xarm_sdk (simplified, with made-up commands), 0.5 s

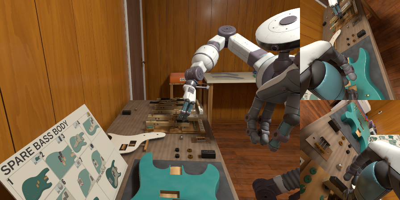R 598 -101 86, 39 12 -91, -6 99 10, 19, tips 21 38 153, 33 78 155, 9 78 155. L 382 499 264, 24 24 -94, -40 91 13, 20, tips 21 -38 153, 34 -78 154, 9 -78 155. Base. Camera 551 972 490, 19 -94 -28, -98 -19 -4
right.set_servo_cartesian([598.4, -100.9, 86.5, 173.5, 23.3, -179.1])
right.set_gripper_position(135)
right.move_thumb(20.8, 38.5, 153.0)
right.move_index(33.5, 77.5, 154.9)
right.move_middle(9.3, 77.9, 154.8)
left.set_servo_cartesian([382.2, 498.7, 263.6, 171.9, 18.4, -159.0])
left.set_gripper_position(140)
left.move_thumb(21.3, -37.9, 153.5)
left.move_index(34.1, -77.5, 154.3)
left.move_middle(9.0, -78.2, 155.0)
base.move(0.0, 0.0, 0.0)

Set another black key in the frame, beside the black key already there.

right.set_servo_cartesian([604.3, -202.6, 114.2, 178.7, 18.8, -177.8])
right.set_gripper_position(136)
right.move_thumb(21.0, 37.8, 153.2)
right.move_index(33.4, 77.6, 154.9)
right.move_middle(9.3, 78.0, 154.8)
left.set_servo_cartesian([381.9, 498.5, 263.8, 171.9, 18.5, -159.0])
left.set_gripper_position(143)
left.move_thumb(21.3, -38.0, 153.5)
left.move_index(34.3, -77.3, 154.4)
left.move_middle(9.0, -78.2, 154.9)
base.move(-0.1, 0.1, 0.0)
